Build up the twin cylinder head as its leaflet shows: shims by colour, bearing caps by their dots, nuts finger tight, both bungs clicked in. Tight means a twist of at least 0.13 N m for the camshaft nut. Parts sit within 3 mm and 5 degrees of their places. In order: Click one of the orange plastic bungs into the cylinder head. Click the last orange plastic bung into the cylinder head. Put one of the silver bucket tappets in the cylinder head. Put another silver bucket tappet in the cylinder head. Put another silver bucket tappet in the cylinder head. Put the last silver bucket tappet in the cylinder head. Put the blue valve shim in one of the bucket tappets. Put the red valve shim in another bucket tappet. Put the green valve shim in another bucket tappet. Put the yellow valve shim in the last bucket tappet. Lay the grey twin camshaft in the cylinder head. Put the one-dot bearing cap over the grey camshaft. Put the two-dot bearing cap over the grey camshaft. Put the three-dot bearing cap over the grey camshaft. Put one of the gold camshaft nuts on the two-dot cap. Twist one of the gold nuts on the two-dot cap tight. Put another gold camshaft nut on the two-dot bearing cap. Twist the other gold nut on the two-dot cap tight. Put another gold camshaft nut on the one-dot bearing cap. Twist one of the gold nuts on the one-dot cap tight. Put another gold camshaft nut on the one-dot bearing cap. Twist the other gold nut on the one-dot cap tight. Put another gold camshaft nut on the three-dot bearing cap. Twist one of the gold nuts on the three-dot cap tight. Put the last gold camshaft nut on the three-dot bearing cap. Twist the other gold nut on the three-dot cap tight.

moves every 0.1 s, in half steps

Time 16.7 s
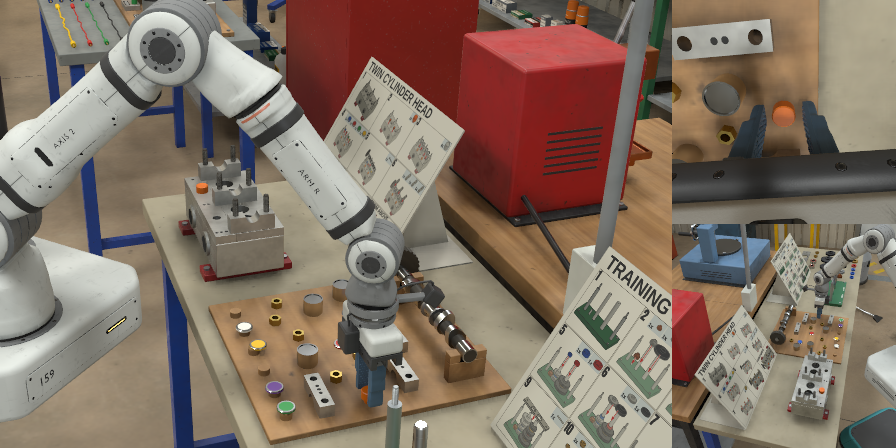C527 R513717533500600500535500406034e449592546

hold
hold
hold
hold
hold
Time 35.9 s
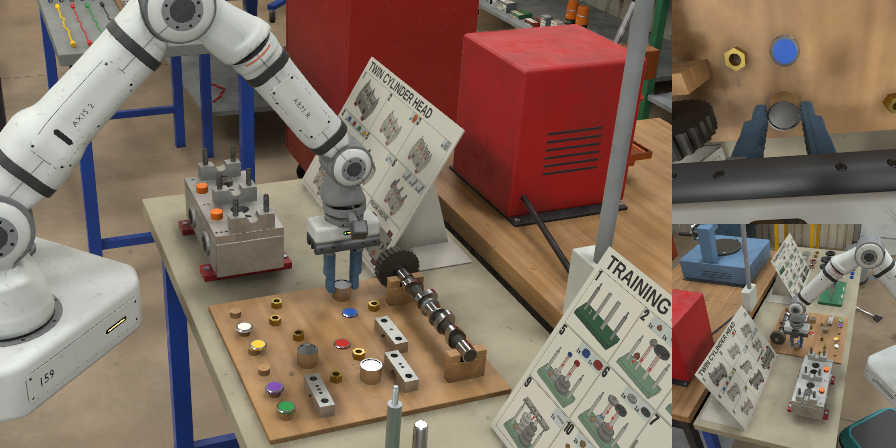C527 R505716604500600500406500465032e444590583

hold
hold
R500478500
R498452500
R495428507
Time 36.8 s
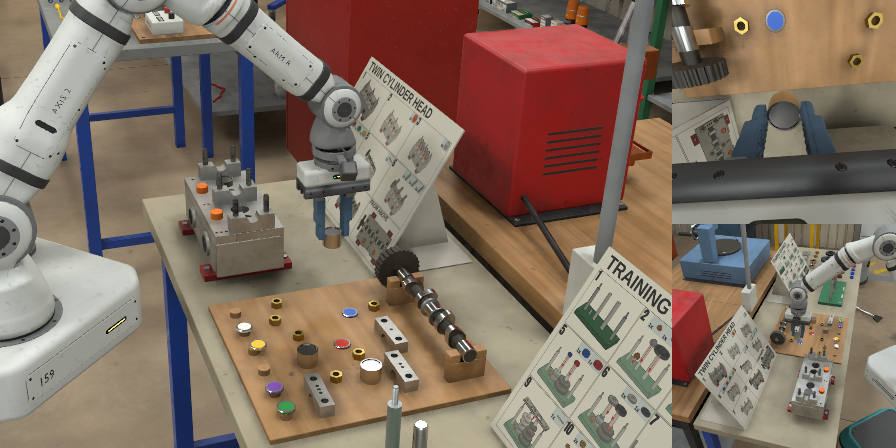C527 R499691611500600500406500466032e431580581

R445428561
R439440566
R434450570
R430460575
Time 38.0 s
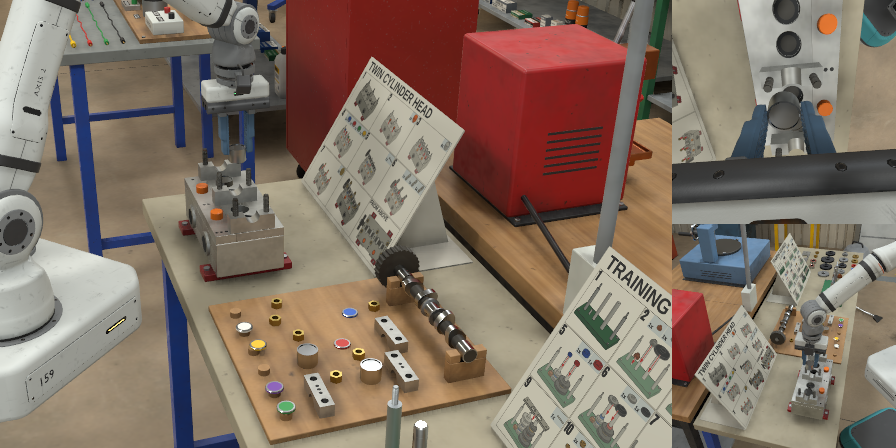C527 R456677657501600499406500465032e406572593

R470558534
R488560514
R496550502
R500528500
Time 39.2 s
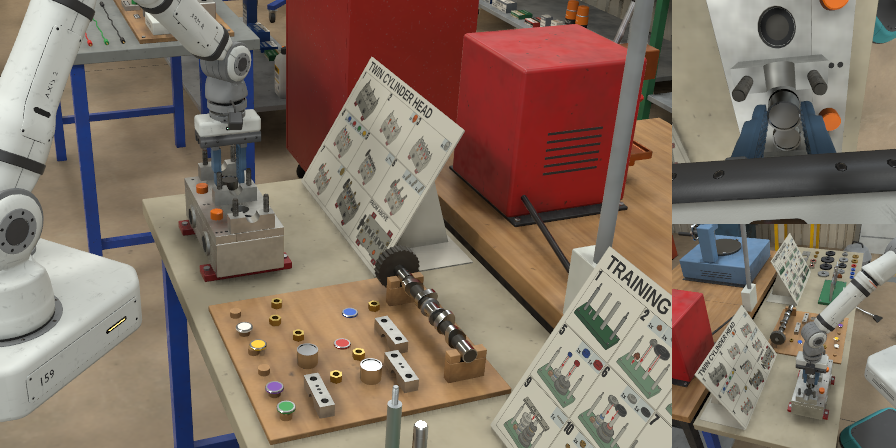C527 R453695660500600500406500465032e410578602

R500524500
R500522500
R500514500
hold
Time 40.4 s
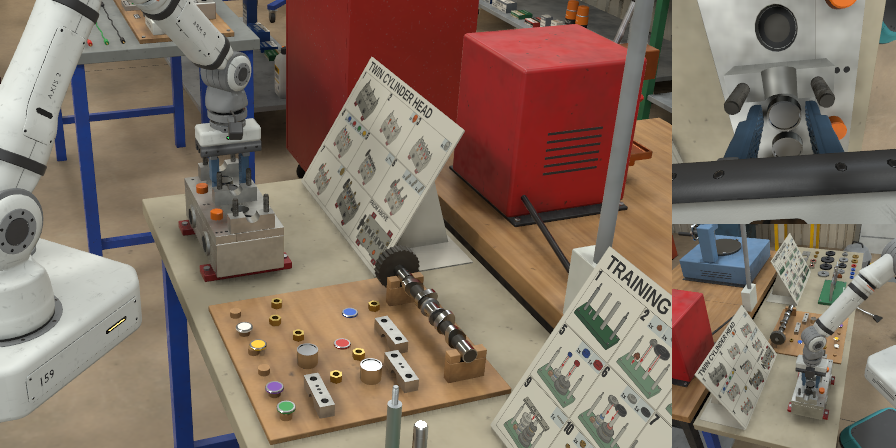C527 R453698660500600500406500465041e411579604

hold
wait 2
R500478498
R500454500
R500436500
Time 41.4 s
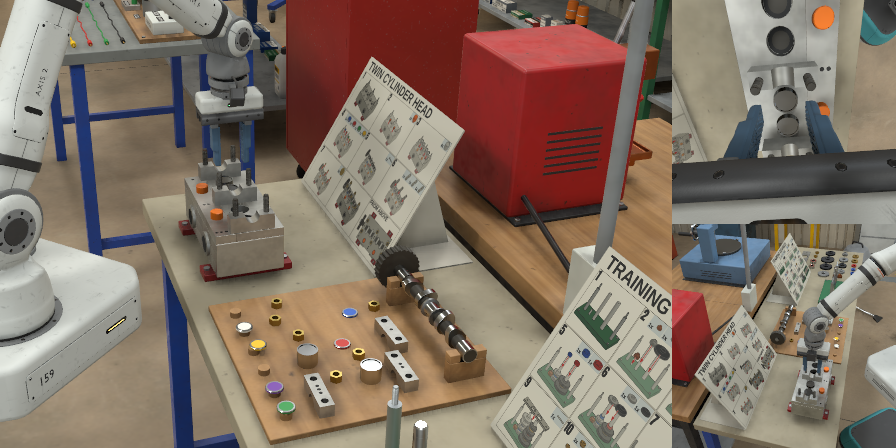C527 R455680654500600500406500465041e406572593

R537478403
R538496397
R538506395
R538516395
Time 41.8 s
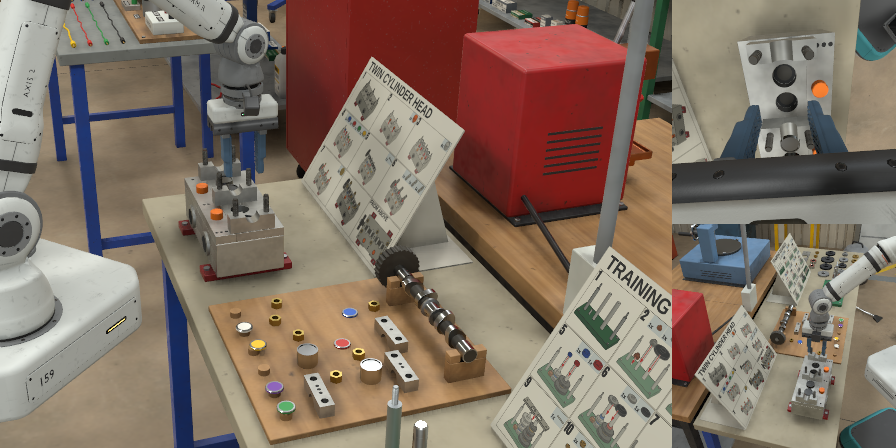C527 R463678634500600501406500465045e405568582

R538522397
R538526399
R538528399
R538532399
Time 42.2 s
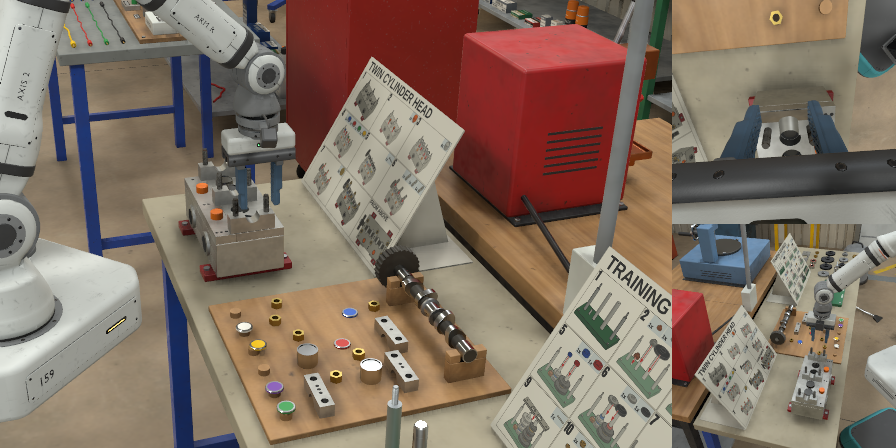C527 R471683612500600501406500465045e407568576

R539534401
R537538401
R537538401
R537542401
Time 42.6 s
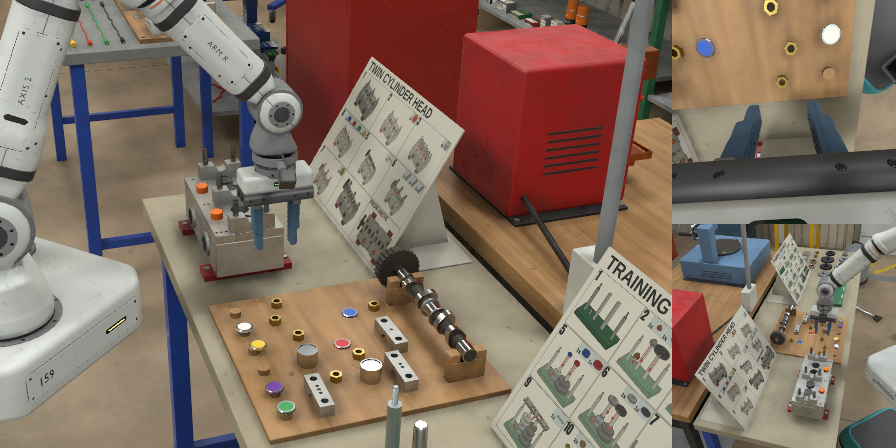C527 R478691592500600501406500466045e413569571

R537544403
R537546405
R537548405
R535552407
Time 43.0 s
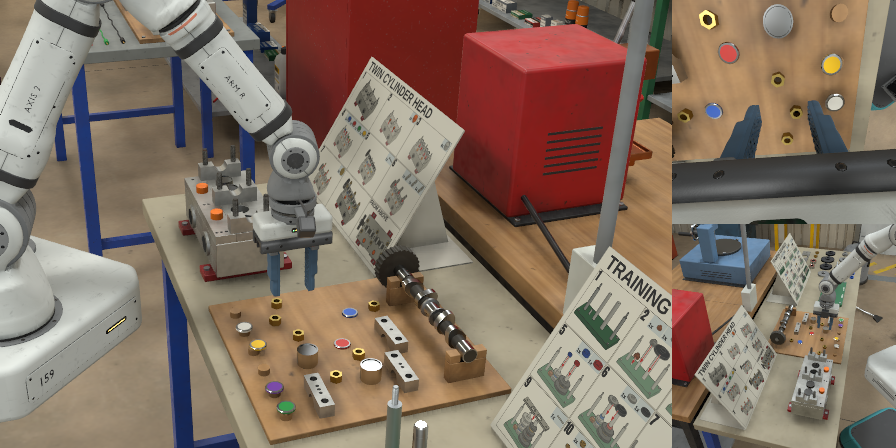C527 R485700572500600501406500465045e423573564

R534552413
R526546430
R518536451
R509520477
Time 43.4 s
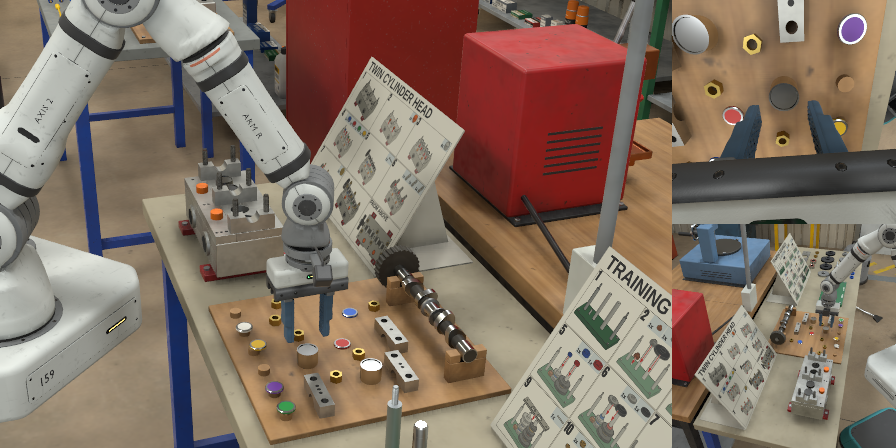C527 R491710557500600501406500466045e433578558

hold
R500500500
hold
R500502500
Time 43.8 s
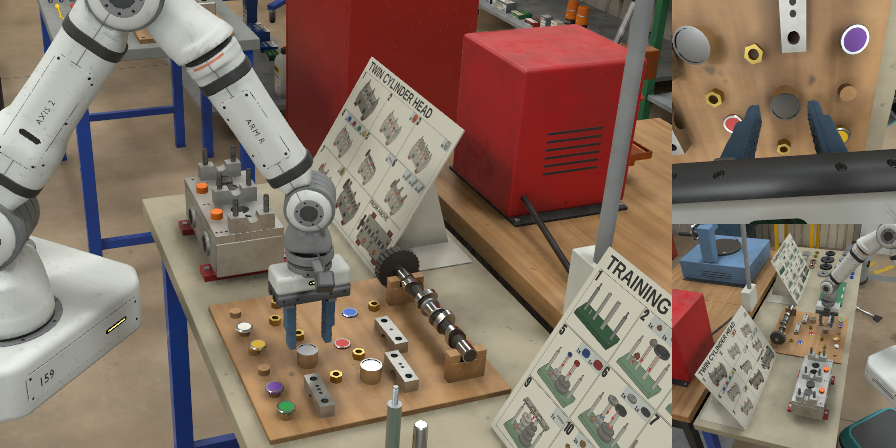C527 R491710556500600500406500465045e434579558

R498512500
R496524502
R498528502
R500520500
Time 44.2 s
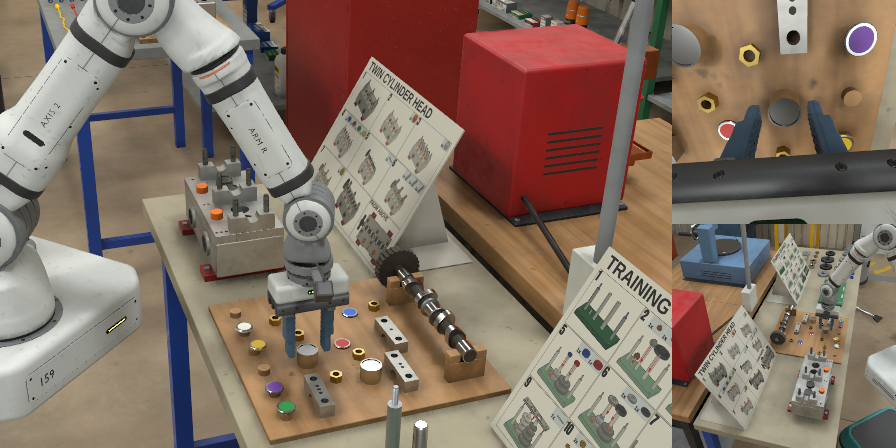C527 R491715556500600500406500465045e436580558

R498510500
hold
R500500500
R500500500500500500460
R500500500500500500460
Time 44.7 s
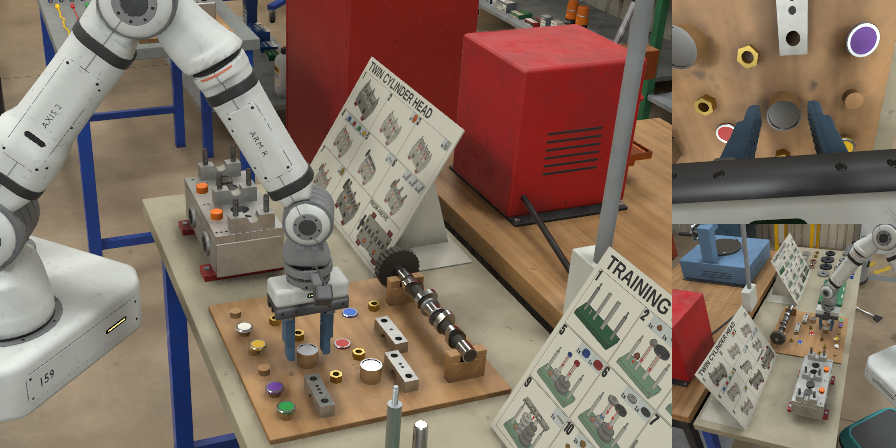C527 R491716556500600500406500465045e437581558

R500500500500500500460
R500500500500500500464
hold
hold
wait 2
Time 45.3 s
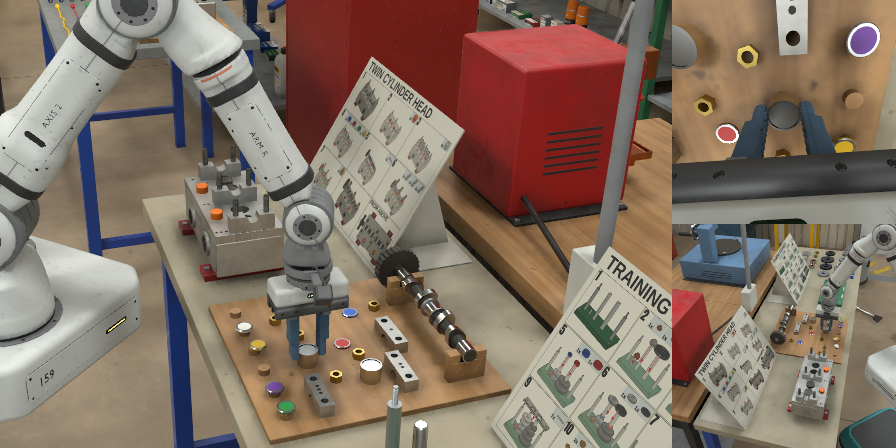C527 R491716556500600500406500465031e438581558

R500476500
R498452502
R494432515
R488426532
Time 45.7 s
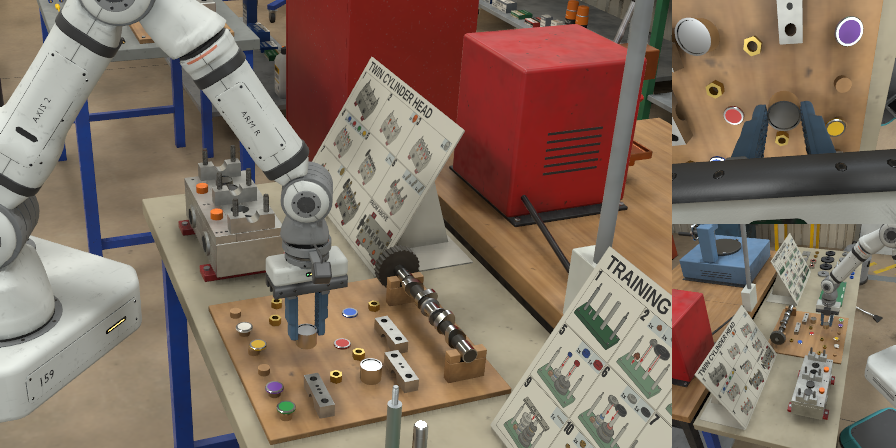C527 R490706558500600500406500465031e431577559

R480428555
R475432574
R470440586
R466446591
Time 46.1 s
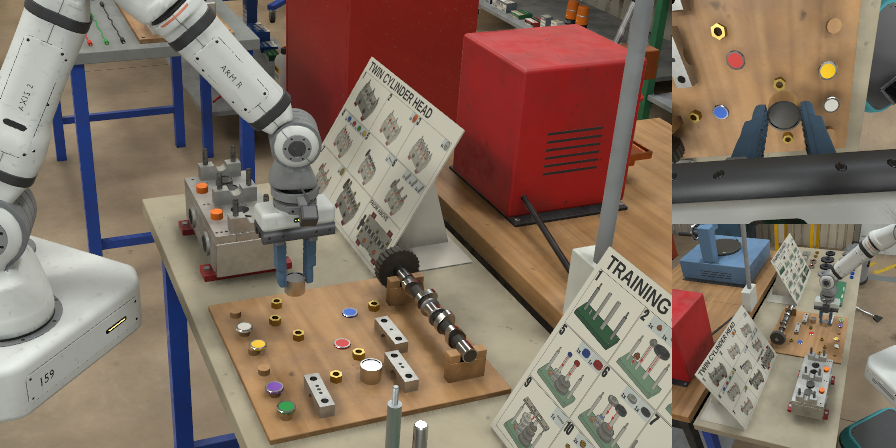C527 R484692573500600500406500465031e419571564

R465454593
R465458595
R465462597
R465464599
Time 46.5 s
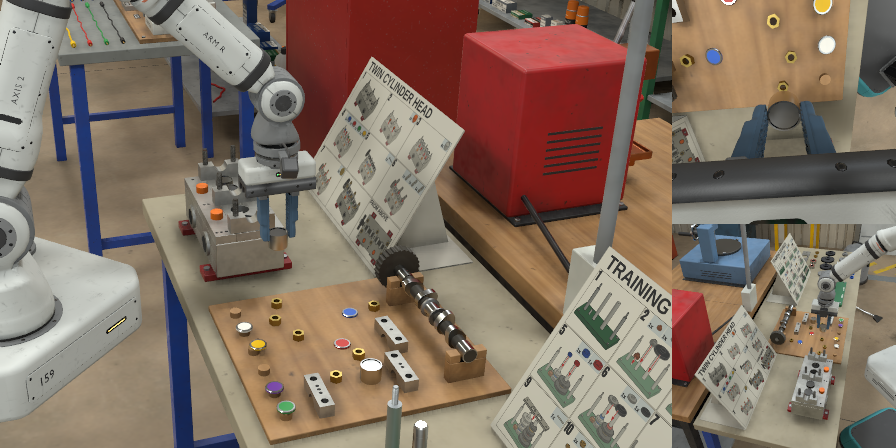C527 R477684593500600499406500465031e409567569

R464468601
R464470601
R464474601
R464478603
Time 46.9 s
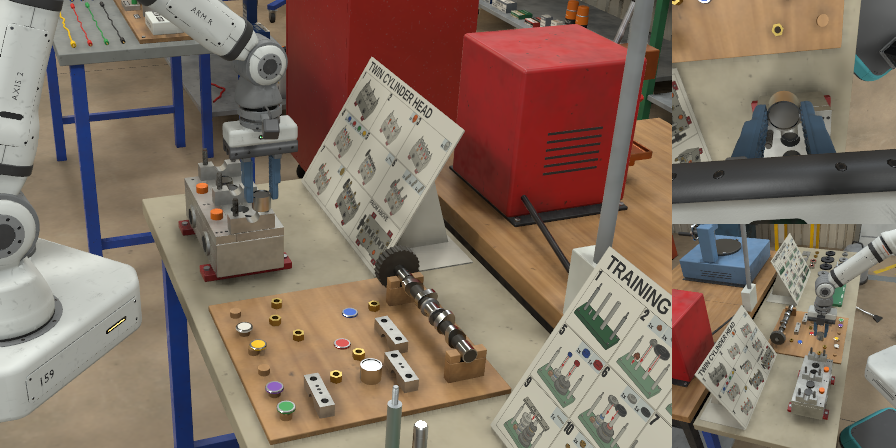C527 R470677614500600499406500465031e404567574

R464484603
R464488603
R464498603
R465510599
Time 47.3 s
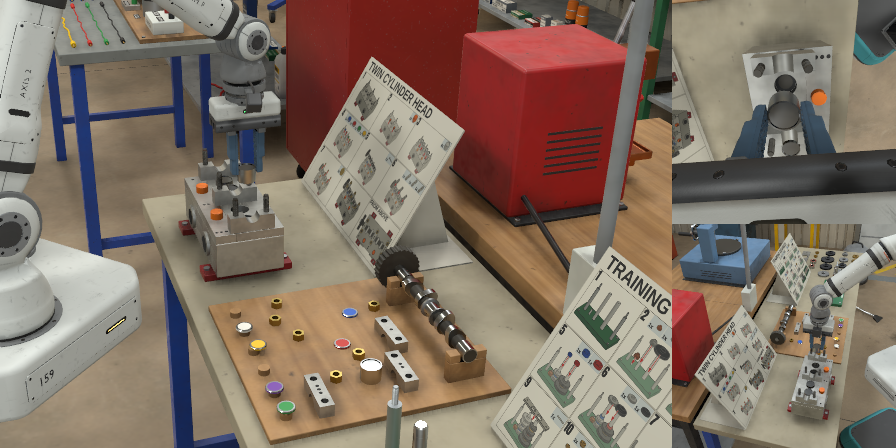C527 R462676635500600499406500465031e404568581

R475536574
R485558542
R494564515
R498554504
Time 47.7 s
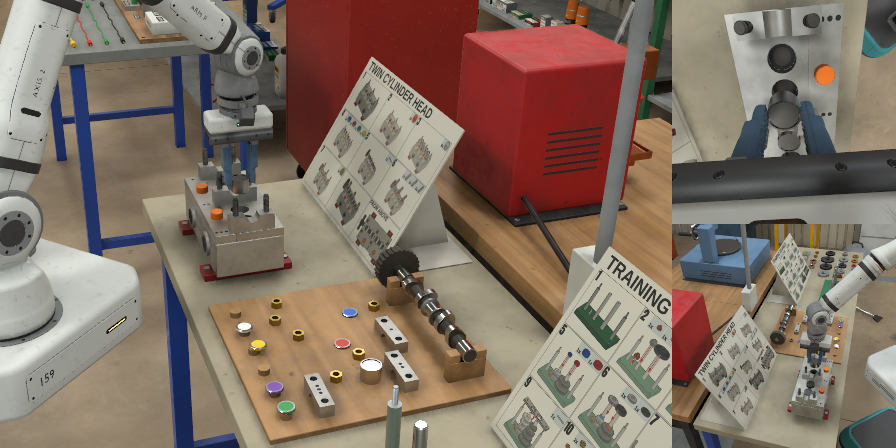C527 R459687643500600500406500465031e408571590

R500530500
hold
hold
hold
R500516500
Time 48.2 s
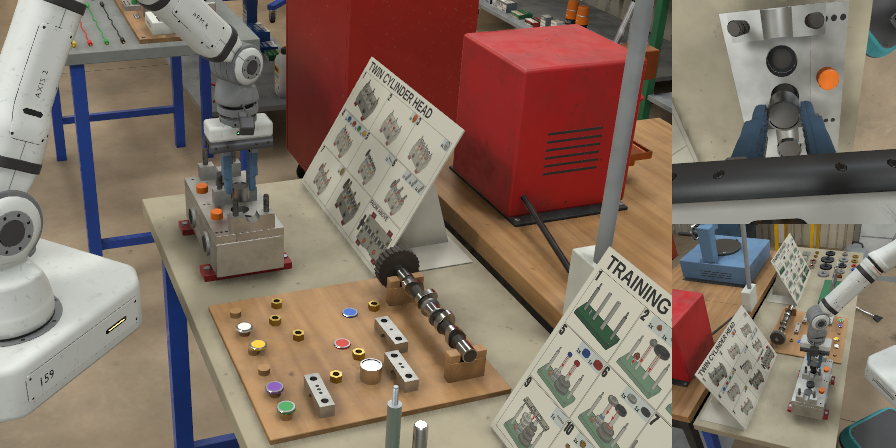C527 R459689643500600500406500465031e409572591

R498532500
R498534500
R500526500
R500524498
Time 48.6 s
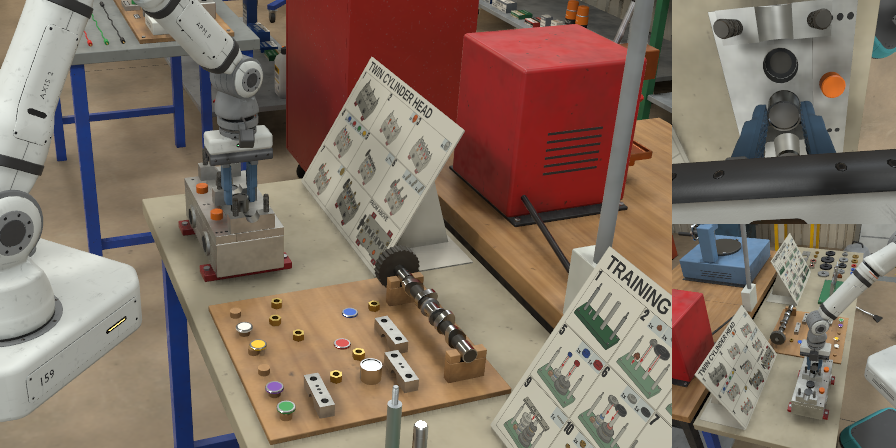C527 R459696643500600500406500465031e411574594

R500522498
R500514500
hold
hold
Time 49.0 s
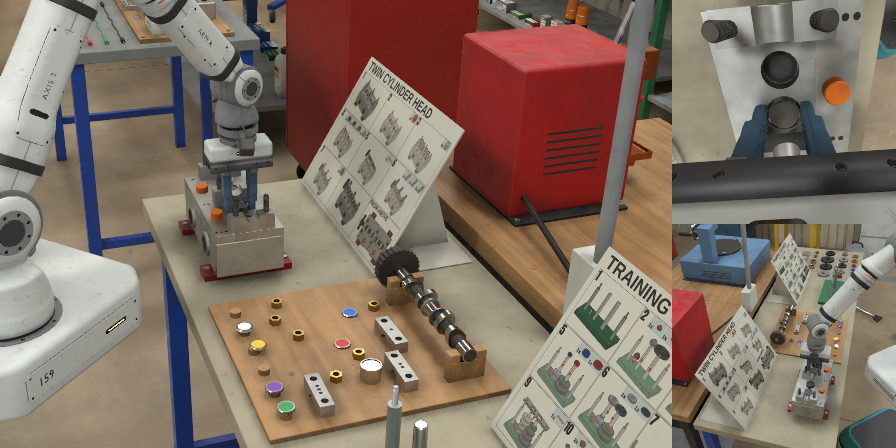C527 R459699643500600500406500465031e413575595

R500500500500500500510
R500500500500500500509
hold
hold
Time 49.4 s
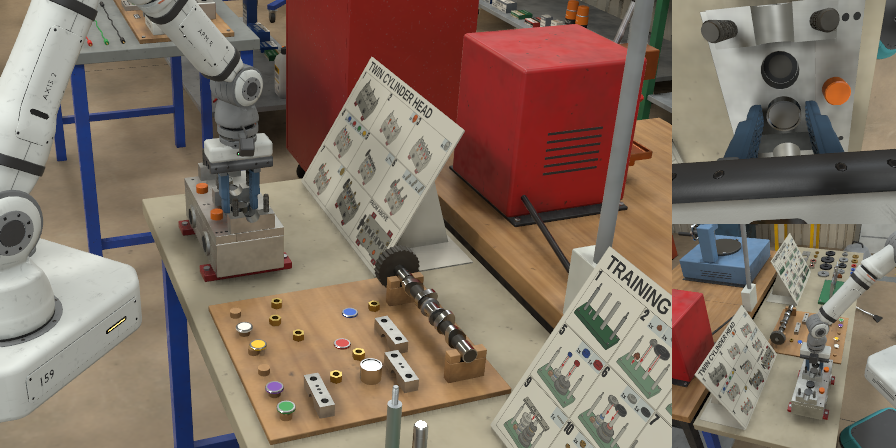C527 R459699643500600500406500465040e413575595

hold
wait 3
R500478500
R500454500
R500438500
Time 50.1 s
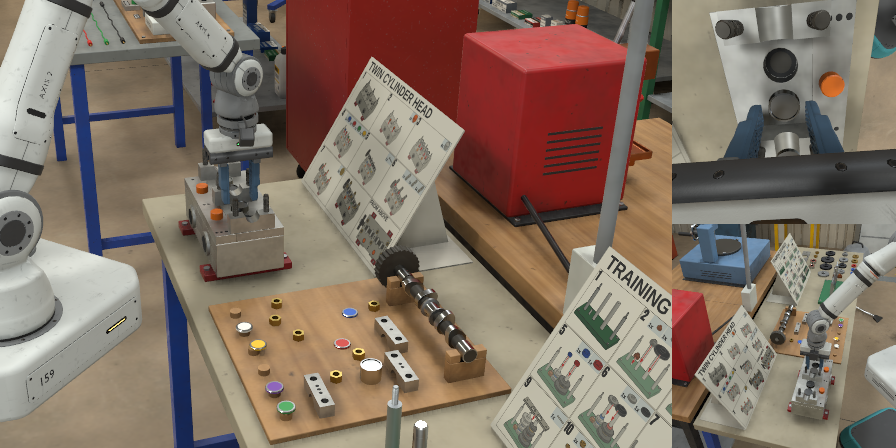C527 R459693643500600500406500465040e411574593

R503436496
R519442472500492500500
R533452442500484500504
R547472418500480500500
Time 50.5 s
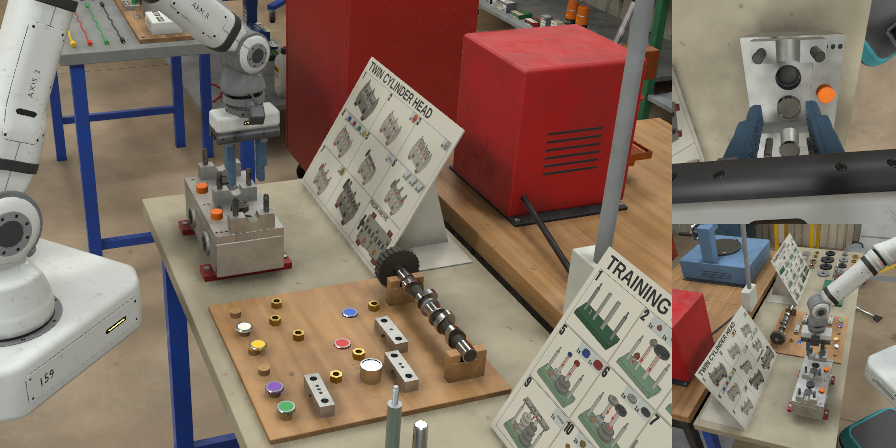C527 R464681635500600501409501459044e407570586

R554490409500476500500
R555504407498474500500
R555510407498472500500
R555516407498470500500
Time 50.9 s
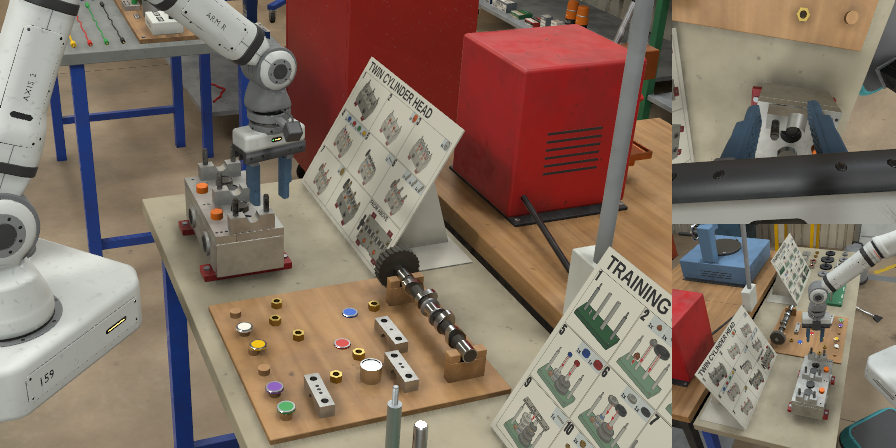C527 R475682616500600500418500442044e410569579

R555520407500470498500
R555522407500470498500
R555526407498468498500
R555528407498468500500
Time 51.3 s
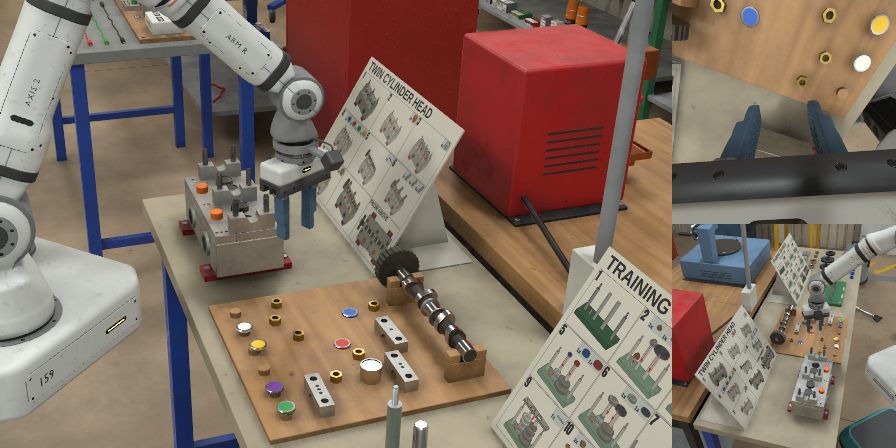C527 R486687596500600500434500425044e416571573

R555530407498468500500
R554532409500468498500
R554534411500468498500
R552536411498470498500
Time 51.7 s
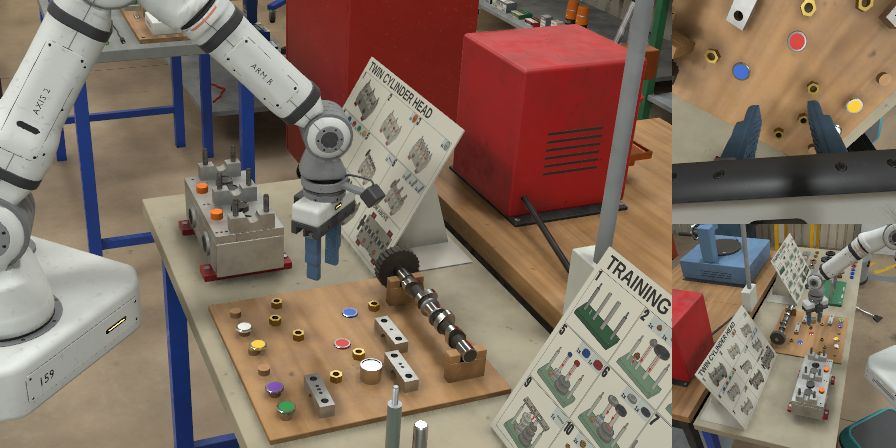C527 R497694577500600501452501412044e426575568

R554536409498470498500
R552538411498470500500
R552542413500472500500
R550546415500476498500
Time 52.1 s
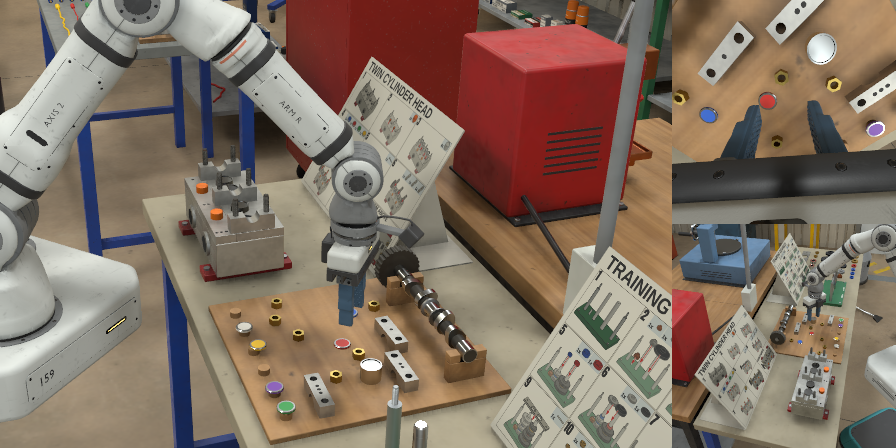C527 R508702559500600501472501404044e437581560

R547546420498478498500
R537540437498482498500
R527532457498488500500
R514518478500494500500
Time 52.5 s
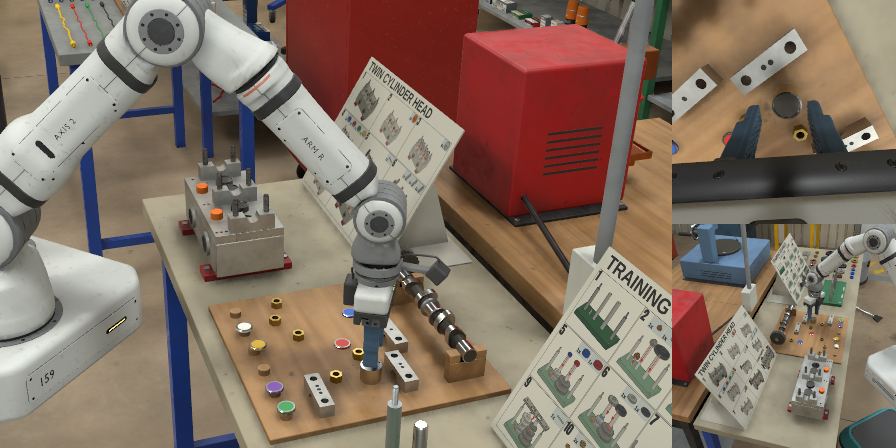C527 R515710547499600500483500402044e446589554

R503506494
R500498500500500498500
hold
R498502500
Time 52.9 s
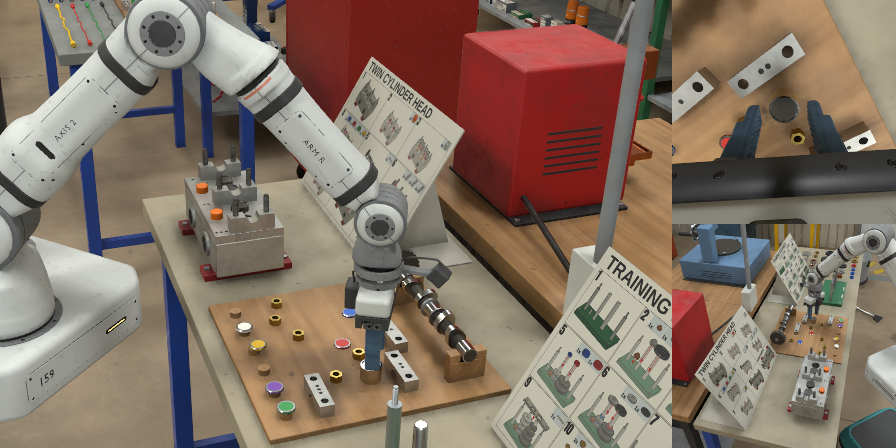C527 R515710546500600500483500401044e447589553

R496514500
R492524501
R494526501
R498520500
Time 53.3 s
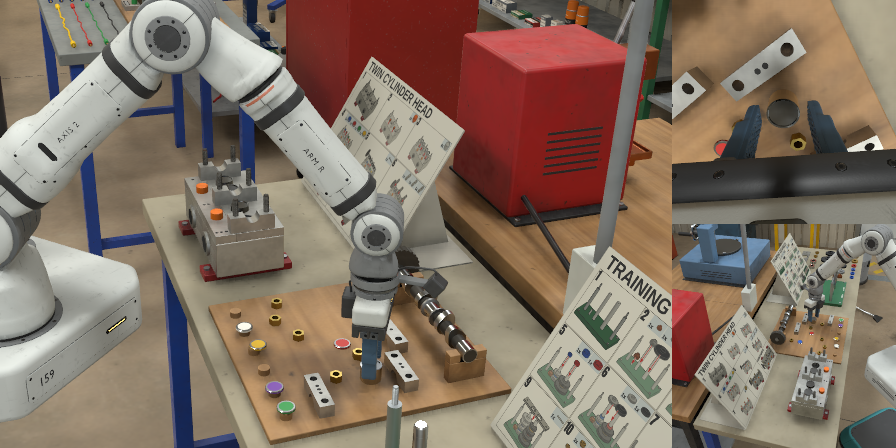C527 R514715547500600500483500401044e448590553

R500510500
hold
hold
R500500500500500500460
R500500500500500500460
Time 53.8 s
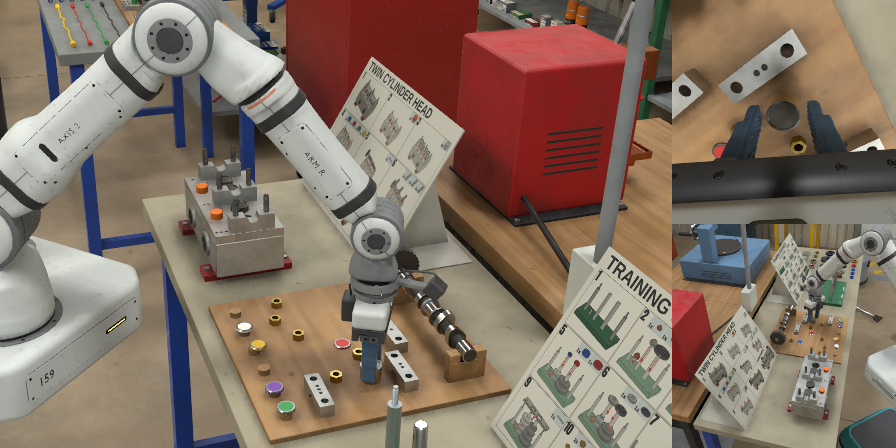C527 R514716547500600500483500401041e449591553

R500500500500500500460
hold
hold
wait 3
R500474500
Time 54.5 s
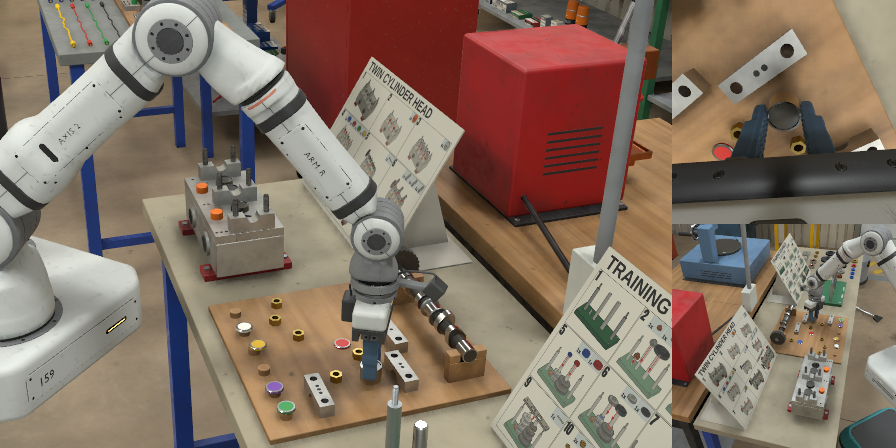C527 R514716547500600500483500401032e449591553

R498450504
R486434522500506500500
R473432543500514500500
R461436565500522500500
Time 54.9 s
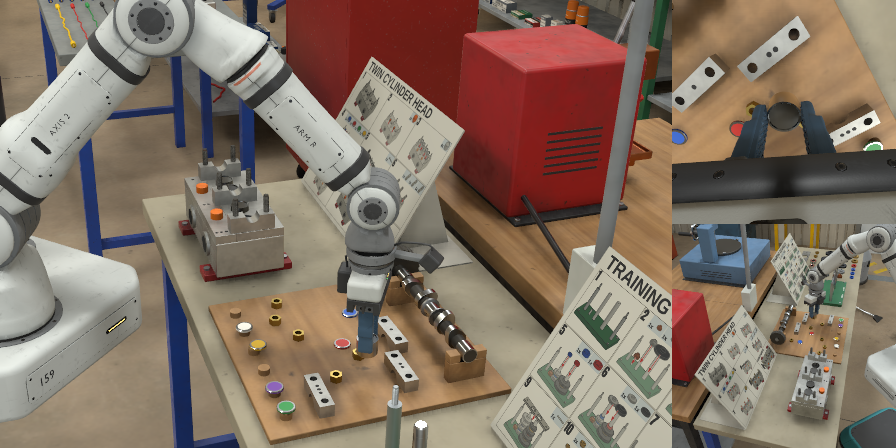C527 R512704551500600500478500402032e442584556

R451442578500526500500
R446450587500530502500
R444454591500532502500
R445458593502534502500
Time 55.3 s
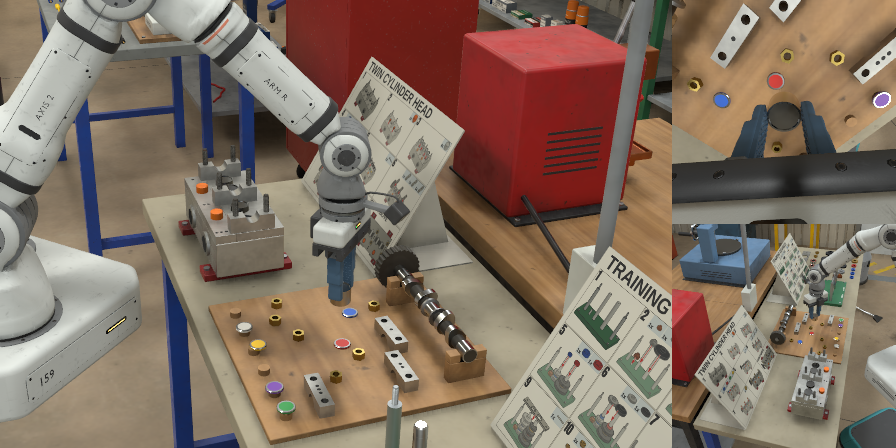C527 R501693568500600499458500409032e429576563

R445460593502534500500
R445462593500534500500
R443464593500536502500
R443466595502536502500
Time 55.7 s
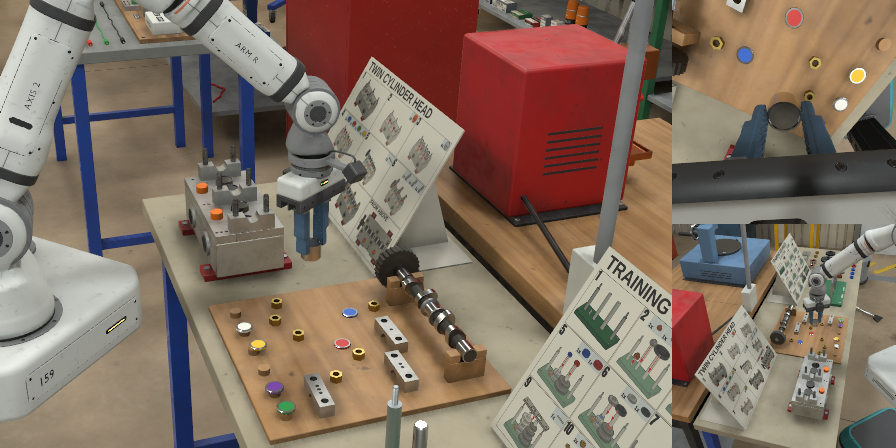C527 R490685588500600499437500422032e418571570

R443468595502536500500
R443470595502536500500
R443474595502534502500
R443478597500532502500
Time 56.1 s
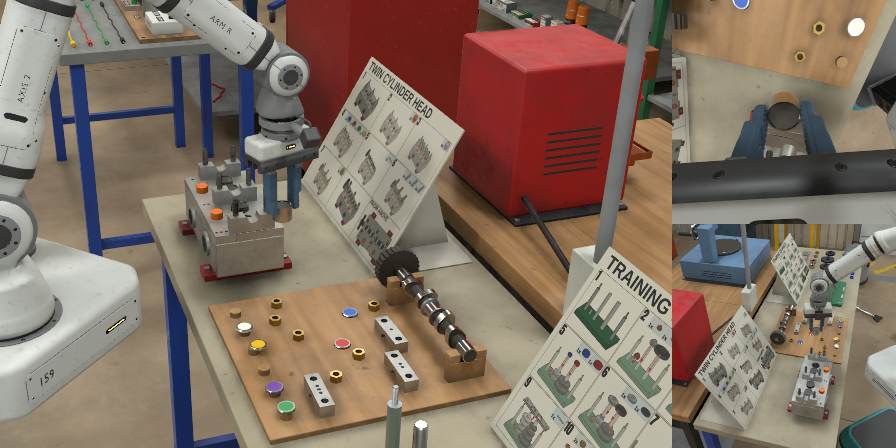C527 R478679607500600500419500441032e409568574

R443482599500532502500
R439488600502530500500
R443498593502528500500
R456526572502522502500
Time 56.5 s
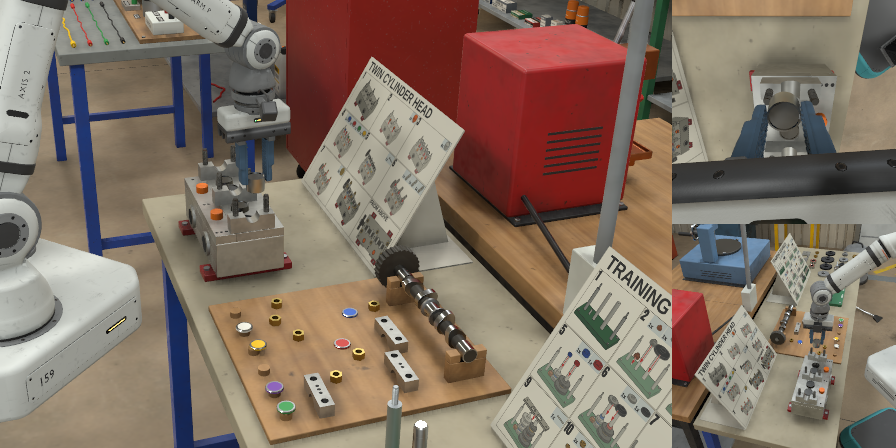C527 R466677627501600499409501460032e404568580

R475554547500514502500
R490564521
R497554506
R498532500502500500500
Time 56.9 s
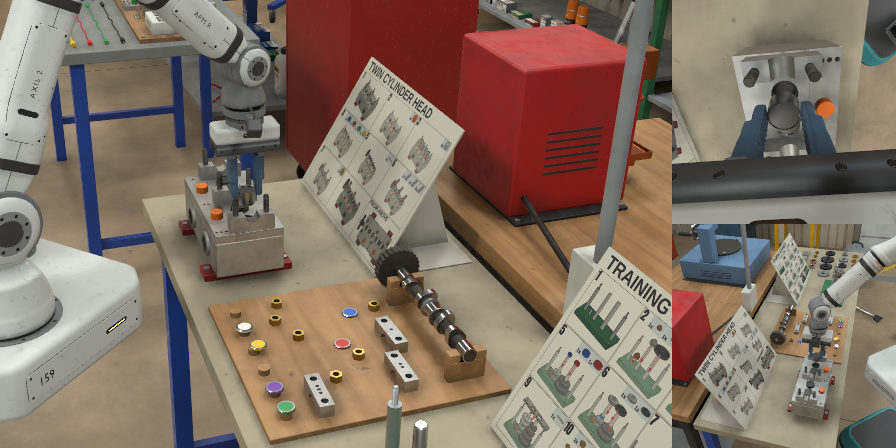C527 R463688634500600499406500465032e409571586

hold
hold
hold
R500516500
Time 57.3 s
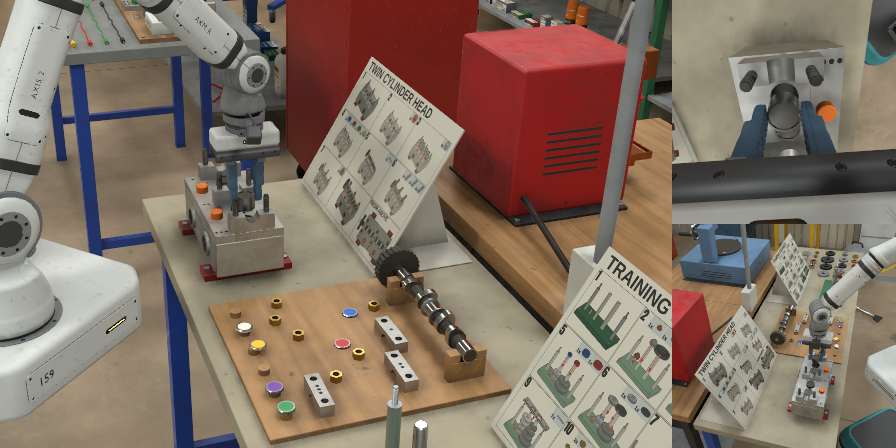C527 R463689634500600500406500465032e409571587

R500532500
R500534500
R500526500
R498524498
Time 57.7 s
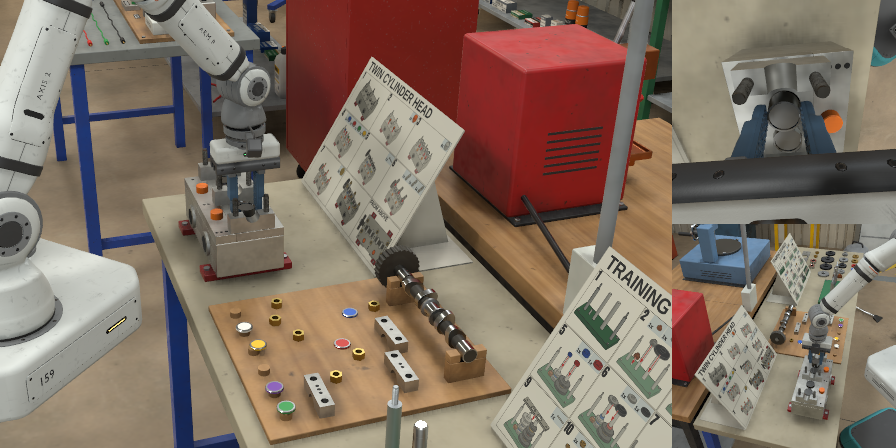C527 R463696634500600500406500465032e412573589

R500522500
R500514500
hold
hold
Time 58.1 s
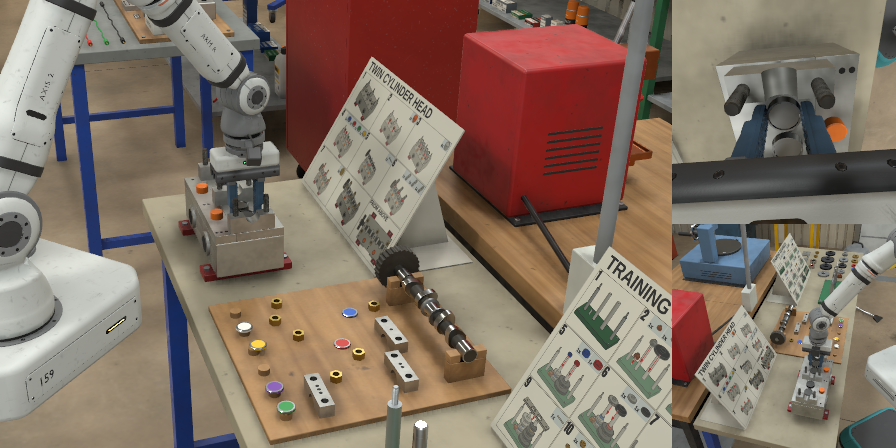C527 R463699634500600500406500465032e414574591

R500500500500500500510
R500500500500500500509
hold
hold
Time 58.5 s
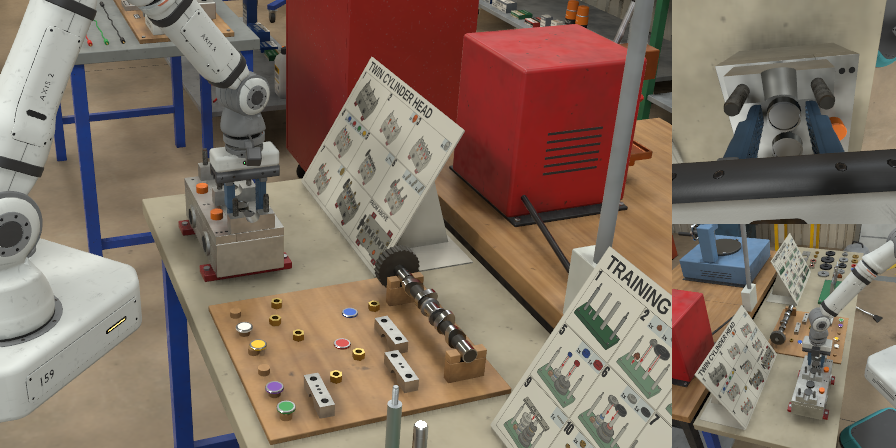C527 R463699634500600500406500465041e414574591

R500500500
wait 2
R500478500
R500456500
R500440500
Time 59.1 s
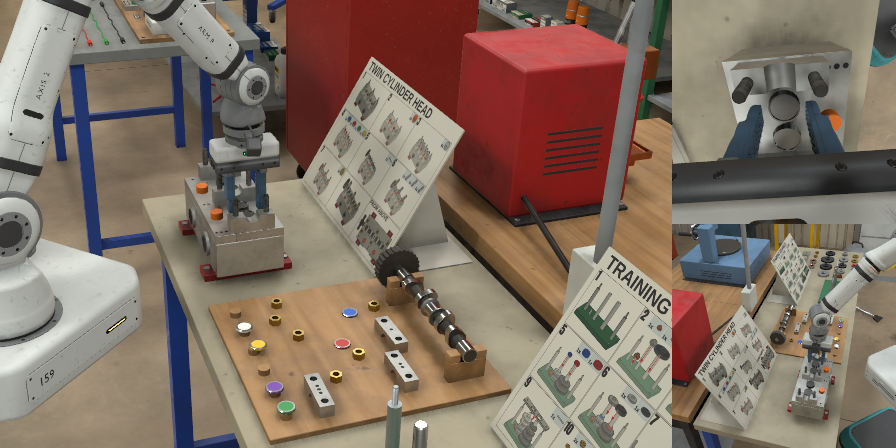C527 R463693634500600500406500465041e412573589

R504436498500498500500
R520438482500486500500
R540444463500470500500
R560466445500456500500
